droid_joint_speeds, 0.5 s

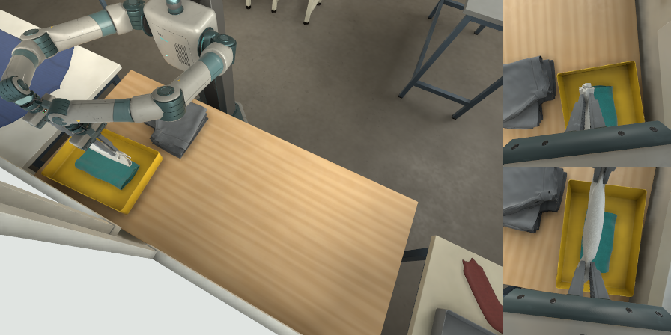R joints 96 30 -77 77 100 -99 -43, 693 -158 1015, -3 19 -98, 100 5 -2, 11. L joints 108 9 -98 68 103 -102 151, 683 56 1016, -3 19 -98, 100 6 -2, 10. Torso joints 609. Base. Camera 837 773 1986, -35 -17 -92, -47 88 1

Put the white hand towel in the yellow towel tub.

[-0.15, 0.16, 0.00, 0.32, -0.05, 0.11, 0.11, 0.95, -0.09, 0.05, -0.01, 0.31, -0.05, 0.11, 0.28, 0.96, 0.000, 0.000, 0.000, 0.000]
